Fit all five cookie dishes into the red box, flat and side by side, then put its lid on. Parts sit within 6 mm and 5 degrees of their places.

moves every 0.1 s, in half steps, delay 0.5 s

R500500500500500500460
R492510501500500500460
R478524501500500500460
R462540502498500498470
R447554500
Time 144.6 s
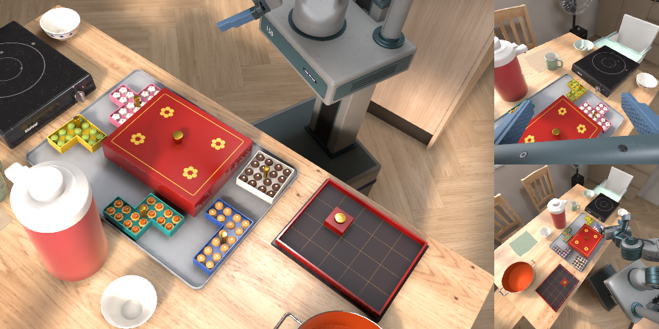C555 R496676476413549492484487598110e568611557

R439566501498500498500
R434576502497500496500
R430578502495500497500
R430576502
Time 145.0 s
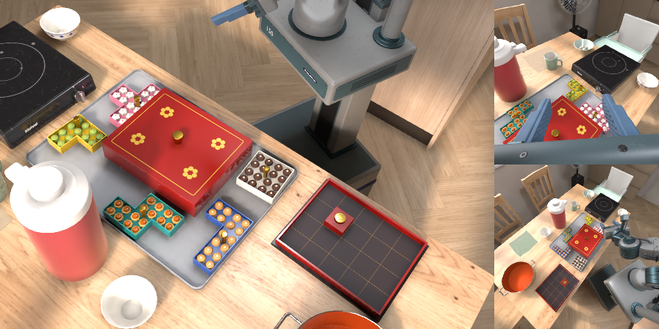C555 R492681476414550492484488598040e567610554

R430576502498500498500
R429578500495498497500
R429578500
R430576502496500499500
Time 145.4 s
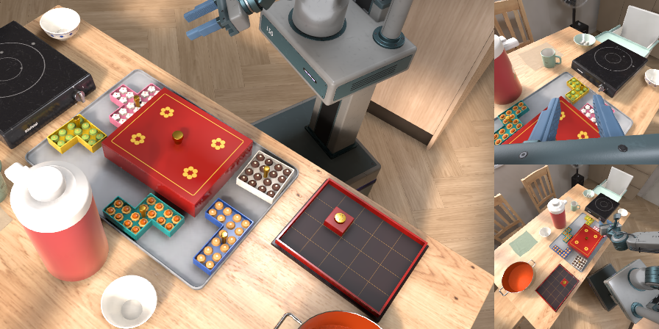C555 R480694476414551491484490598040e564611544

R429576500496500499500
R430578502497500496500
R430578502497500496500
R429576500496500499500
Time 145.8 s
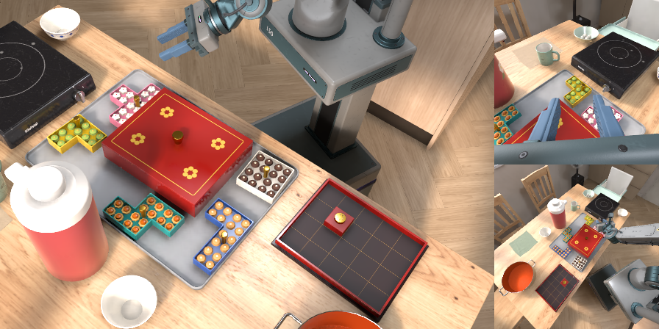C555 R464711477415553490484492598040e555614528

R429576500496500499500
R429576500496500499500
R431576500
R432576502498498498500
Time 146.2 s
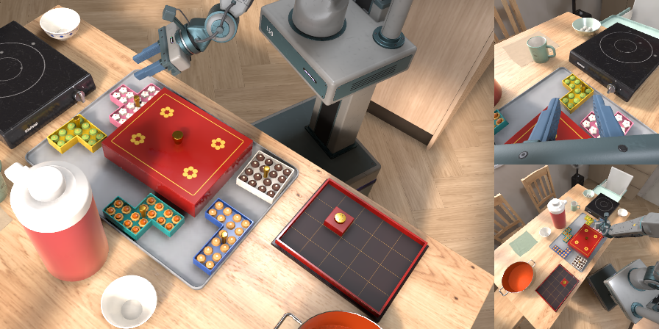C555 R449727477416554489484494599040e541622513

R436570501497500496500
R444560502495500497500e446556492
R460544500e461544494
R474530500
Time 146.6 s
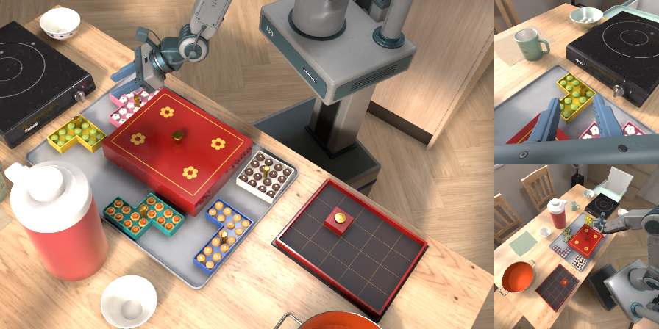C555 R432746477417555488484497599040e520638504

R486516500
hold
hold
hold
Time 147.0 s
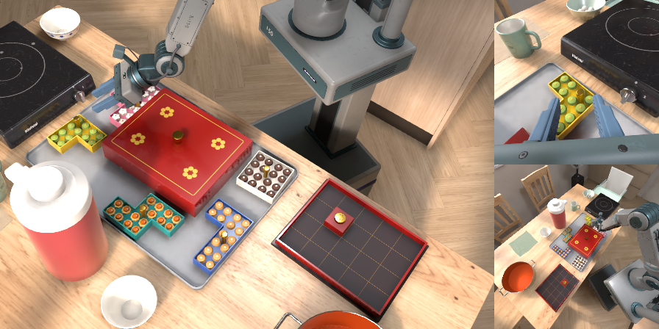C555 R421758478418556487484500599040e510648502

hold
R486514500
R471530498
R461542498
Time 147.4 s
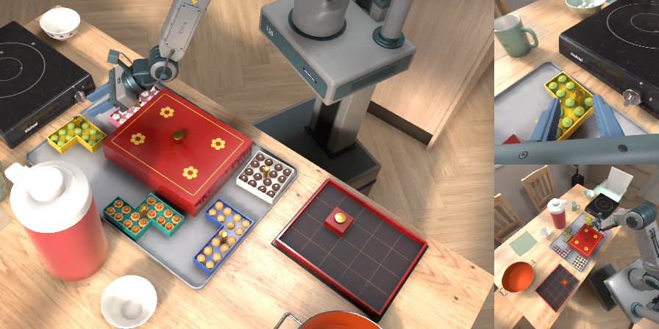C555 R418761478418556486484500599040e506652502

R459546496
R463542497
R469534498
R482520499
R490512497
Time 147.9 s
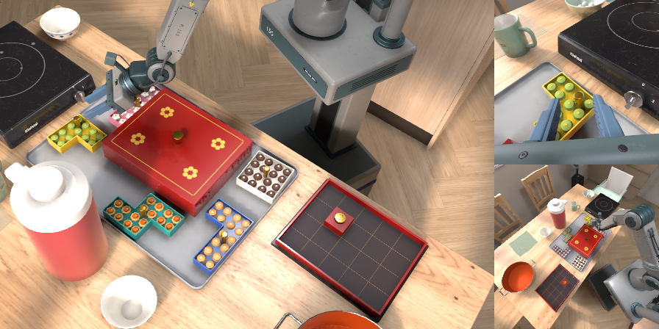C555 R414765477418556486484500599040e502658501

hold
hold
R500500502
R500500502500500500460
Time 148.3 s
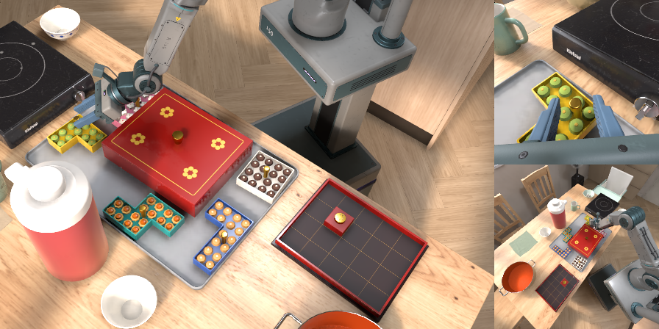C555 R407774477418556487484500599040e497666501

hold
hold
hold
hold
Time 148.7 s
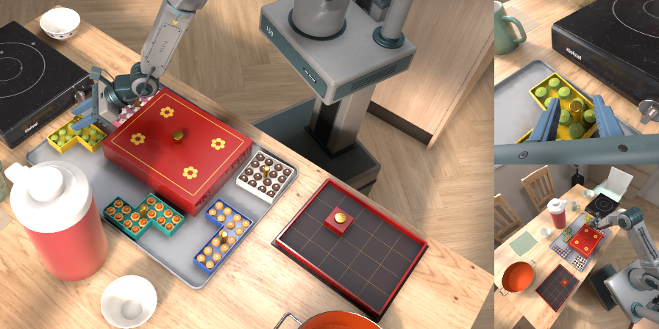C555 R406774477418556486483500599040e496667501

hold
R500480500
R502456500
R505428495
R513414490500496500500
R533412477500490500500
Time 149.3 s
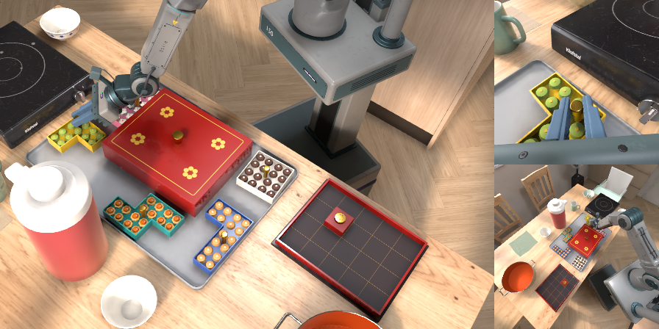C555 R406775477418556486483500599015e496667501

R556420466500484500500
R576440452500478500500
R587458445500474500500e542450512
R593476442498474500500e531462516
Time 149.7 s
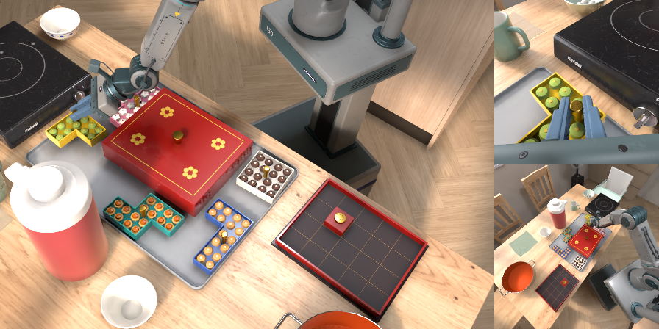C555 R407764476418556486483500599015e502657502

R596486439498472500500e519470521
R597492441500472500500e518476515
R596494439500472500500e514480512
R598498439500472500500e508486511
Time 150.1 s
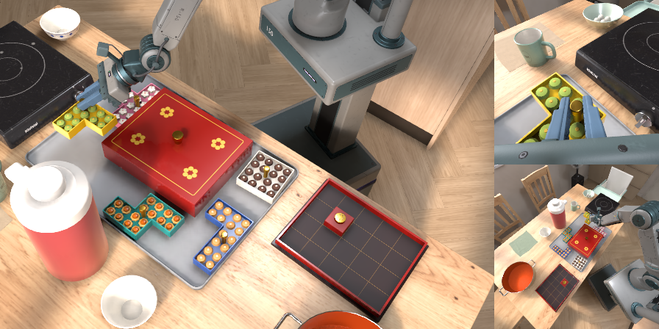C555 R417750470420556478473499596015e509646506

R598500441500472500500
R598502441500472500500
R598502441500472500500e502498502
R598504441500472498500e491504505
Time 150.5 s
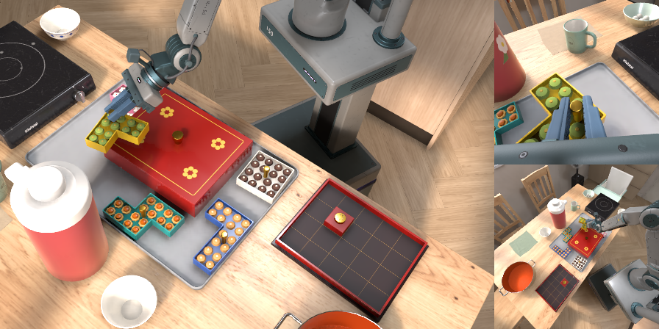C555 R440746455427556460452500588015e516638509

R597506443498472498500e486508504
R600506441498472500500e485514496
R600508441500472500500e487516492
R599508443500472500500e488518488
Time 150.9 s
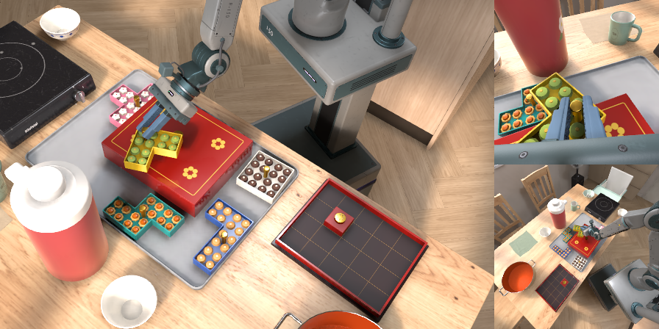C555 R461746442437556446435499576015e518636509

R599508443500472500500e487522484
R601510443500472500500e487524480
R601510443500472498500e490526475
R601510445500472498500e492528471
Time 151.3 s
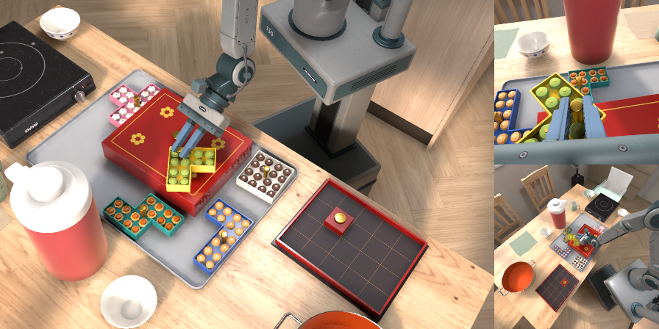C555 R480748431448556436422500563015e516637509

R601510445500472500500e493532469
R601510445498472500500e495536466
R599512445498472500500e497538464
R599512445500472500500e498538462
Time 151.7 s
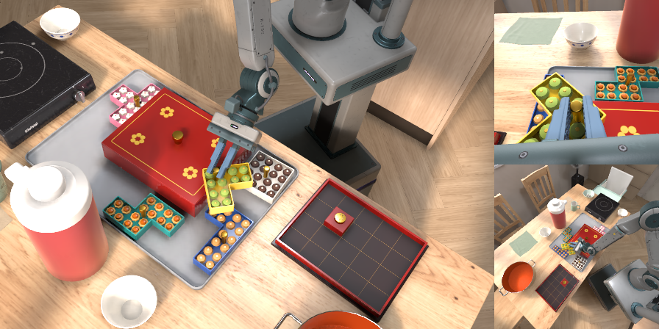C555 R504750417464556426410499543015e513643504

R599512447500472500500e502540459
R601512447500472498500e506542459
R601514447500472498500e508546458
R599518447500472500500e512548456
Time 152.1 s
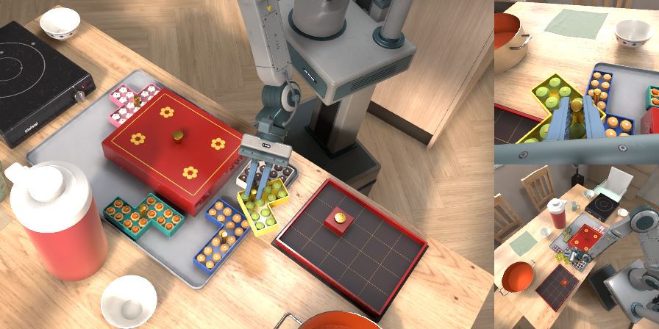C555 R525753404479556420403499524015e512650496

R598518449498474500500e516550455
R585520457498476500500e514550459
R570524465500480498500e509550466
R541524478500488498500e499544478
